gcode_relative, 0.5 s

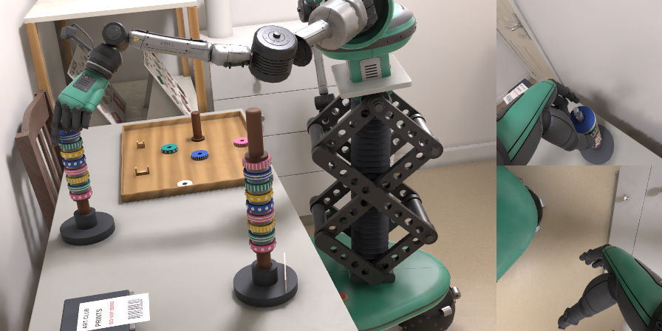R 7 -357 518, -69 16 -70, 60 -42 -69, 96, tips 15 -12 123, 21 106 124, 4 106 125, -13 107 122, -28 104 102. L 683 535 1004, 34 -13 -93, -34 -94 0, 44, tips 14 -8 126, 14 -89 127, 6 -44 68, -10 -42 59, -22 -41 53. Base. Camera 242 1763 1460, 5 -91 -41, -100 -2 -7

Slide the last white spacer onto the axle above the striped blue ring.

T2 G91 G1 X0.0 Y0.0 Z0.0 A0.0 B0.0 C0.0 S69.9
T2 M100 (thumb) -0.1 6.9 -1.2
T2 M100 (index) 0.6 -2.8 -1.6
T2 M100 (middle) 0.0 0.8 3.7
T2 M100 (ring) 0.1 -0.5 4.0
T2 M100 (little) 0.3 1.6 4.0
